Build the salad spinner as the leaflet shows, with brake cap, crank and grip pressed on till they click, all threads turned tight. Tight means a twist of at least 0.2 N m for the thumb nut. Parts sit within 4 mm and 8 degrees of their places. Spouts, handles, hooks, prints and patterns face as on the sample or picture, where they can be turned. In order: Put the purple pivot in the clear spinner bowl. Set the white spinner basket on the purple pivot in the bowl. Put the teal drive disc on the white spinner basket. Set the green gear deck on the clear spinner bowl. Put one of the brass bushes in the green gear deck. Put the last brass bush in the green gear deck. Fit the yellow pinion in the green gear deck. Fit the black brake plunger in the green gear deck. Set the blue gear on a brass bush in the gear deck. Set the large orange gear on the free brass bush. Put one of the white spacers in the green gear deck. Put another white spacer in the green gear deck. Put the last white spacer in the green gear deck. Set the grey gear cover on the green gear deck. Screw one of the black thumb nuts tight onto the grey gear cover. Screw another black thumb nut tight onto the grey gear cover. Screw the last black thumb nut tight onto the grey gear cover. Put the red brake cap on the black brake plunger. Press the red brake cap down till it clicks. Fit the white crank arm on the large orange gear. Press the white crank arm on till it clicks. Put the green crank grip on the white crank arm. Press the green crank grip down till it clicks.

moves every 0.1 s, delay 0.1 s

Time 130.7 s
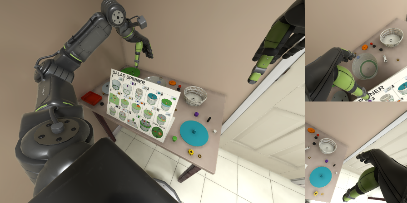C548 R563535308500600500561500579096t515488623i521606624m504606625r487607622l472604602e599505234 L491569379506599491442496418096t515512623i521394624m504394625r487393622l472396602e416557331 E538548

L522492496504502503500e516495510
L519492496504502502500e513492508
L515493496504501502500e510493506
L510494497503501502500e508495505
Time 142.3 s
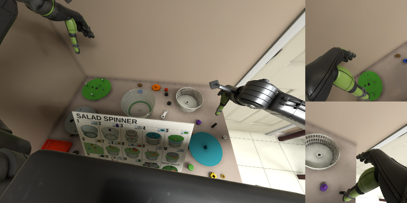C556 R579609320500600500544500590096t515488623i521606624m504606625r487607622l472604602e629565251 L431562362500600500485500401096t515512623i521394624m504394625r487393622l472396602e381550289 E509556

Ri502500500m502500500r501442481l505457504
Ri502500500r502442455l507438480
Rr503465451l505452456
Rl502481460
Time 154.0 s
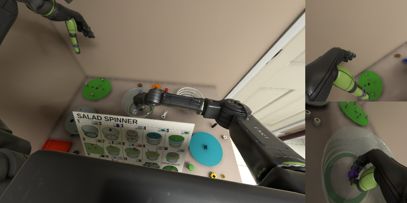C556 R483647338500600500432500573017t515528624i524561625m506560625r490543556l478542551e571590294 L431562362500600500485500401096t515512623i521394624m504394625r487393622l472396602e382550289 E509556

R504499516t503526491i497486495m500490495
R504499513
R503499508
R502499504
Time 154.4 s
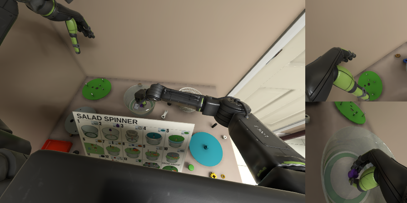C556 R484647344500600500432500573017t515528624i524561626m506560625r490543556l478542551e570588295 L431562362500600500485500401096t515512623i521394624m504394625r487393622l472396602e382550289 E509556

hold
hold
R501499499
Rt502518494i498490496m500494497
hold
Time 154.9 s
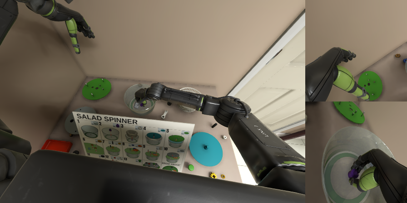C556 R485647345500600500432500573017t515529624i523561626m506560625r490543556l478542551e570588295 L431562362500600500485500401096t515512623i521394624m504394625r487393622l472396602e382550289 E509556

Rt501513497i499493498m500495498
Rt500504499i500497499m500498499
Rt500499500i500501500m500501500
Rt500497500i499503500m500503500
Rt500495500i499506500m500506500r500500501
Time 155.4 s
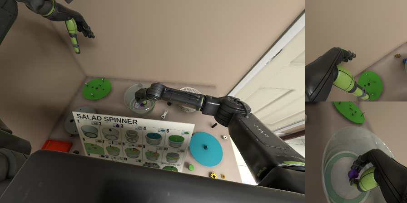C556 R485647345500600500432500573019t514527624i524562626m506561625r490543556l478542551e570588295 L431562362500600500485500401096t515512623i521394624m504394625r487393622l472396602e382550289 E509556

Rt501493500i500510500m500510500r500497503l500499501
Rt501497500i500507500r500498506l500498505
Ri500503500m500504500r500499504l500499504
R501498499t500501500r500500503l501499506
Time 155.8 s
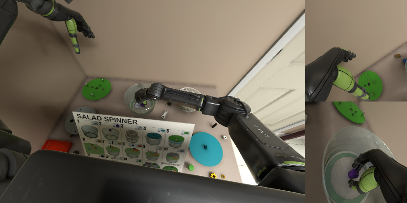C556 R485647345500600500432500573035t515521624i523571626m506571625r490540559l478540553e570588295 L431562362500600500485500401096t515512623i521394624m504394625r487393622l472396602e382550289 E509556

R501494499i500499500r500500502
R501487499t500501500r500500502l501499504
R501476499r500500502l500500502e502487507
R501466499r500500502e503481509
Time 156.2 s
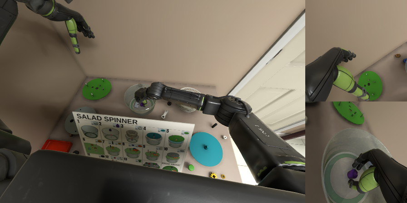C556 R485645344500600500432500573034t515522624i523571626m506572625r490540563l479539559e570587295 L431562362500600500485500401096t515512623i521394624m504394625r487393622l472396602e382550289 E509556

R501457499r500500502
R503452499
R510453500r500500501
R520460500500499500500
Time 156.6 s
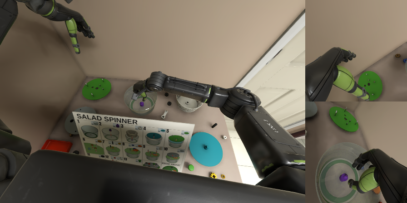C556 R485628344500600500432500573033t515523624i523571626m506572625r490540565l478539560e573578299 L431562362500600500485500401096t515512623i521394624m504394625r487393622l472396602e382550289 E509556

R534471501500498500500
R545482502500498500500
R552489502500498500500e540490486
R554494502500497500500e541491482
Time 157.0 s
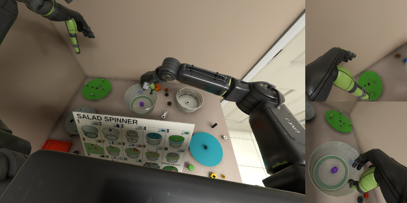C556 R498615345500600500431500572033t515523624i523571626m506572625r490540566l478539560e585572297 L432562362500600500485500401096t515512623i521394624m504394625r487393622l472396602e382550289 E509556

R554498502500497500500e538495479
R553502502500497500500e535498477
R554506502500498500500e532499476
R554510502500498500500
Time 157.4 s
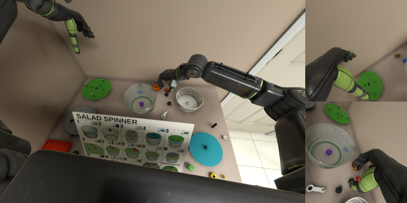C556 R521614346500600501428499569033t515523624i523571626m506572625r490540566l478539560e602569288 L431562362500600500485500401096t515512623i521394624m504394625r487393622l472396602e382550289 E509556

R552513502500498500500
R551517502500498500500
R548520502500498500500
R542521501500498500500
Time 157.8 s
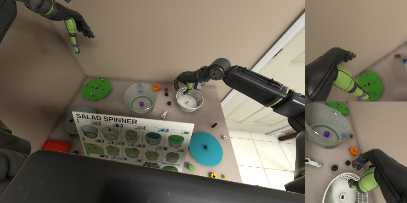C556 R543620348500600501426499567033t515523624i523571626m506572625r490540566l478539560e613570277 L431562362500600500485500401096t515512623i521394624m504394625r487393622l472396602e382550289 E509556

R530517500500498500500
R518512500
R507506500
hold
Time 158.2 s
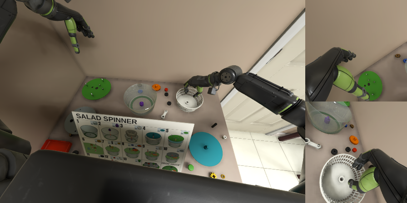C556 R557627348499600501424499565033t515523624i523571626m506572625r490540566l478539560e617572271 L431562362500600500485500401096t515512623i521394624m504394625r487393622l472396602e381550289 E509556

R500498499
hold
R500500498
R500504498
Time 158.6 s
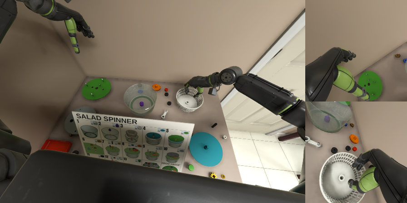C556 R557628348499600501424499565033t515523624i523571626m506572625r490540566l478539560e617573271 L431562362500600500485500401096t515512623i521394624m504394625r487393622l472396602e382550289 E509556

R500509497
R500515497
R499519497e497506500
R500520497e497505501
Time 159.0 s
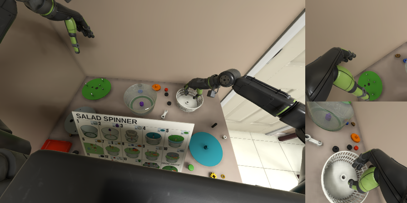C556 R557632348499600501424499565033t515523624i523571626m506572625r490540566l478539560e617574271 L431562362500600500485500401096t515512623i521394624m504394625r487393622l472396602e381550289 E509556

R500520498
R500520499
R500519499
R501517499
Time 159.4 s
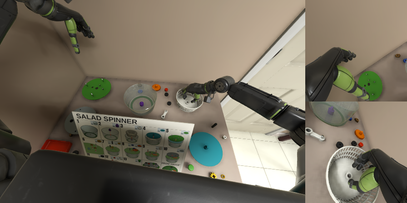C556 R557641347499600501424499565033t515523624i523571626m506572625r490540566l478539560e615577271 L431562362500600500485500401096t515512623i521394624m504394625r487393622l472396602e381550289 E509556

R501514499
R500509499
R500505499
hold
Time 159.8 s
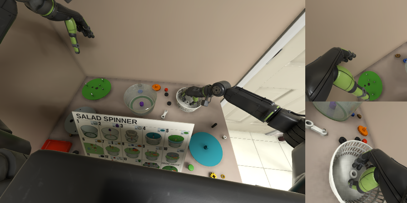C556 R557648347499600501424499565033t515523624i523571626m506572625r490540566l478539560e614580271 L431562362500600500485500401096t515512623i521394624m504394625r487393622l472396602e381550289 E509556

hold
hold
R501500498t499504500i500494500m500495500
R501499498
Rt500504500i500494500m500495500
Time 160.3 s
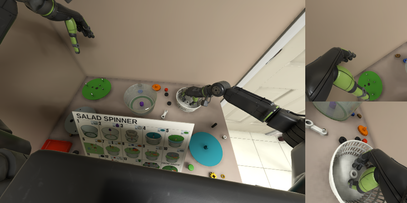C556 R557648348500600501424499565032t515523624i523569626m506570625r490540566l478539560e614581271 L431562362500600500485500401096t515512623i521394624m504394625r487393622l472396602e382550289 E509556

Rt500504500i500494500m500495500
Rt500504500i500494500m500495500
Rt500504500i500499499m500495500
Rt500502500m500495500
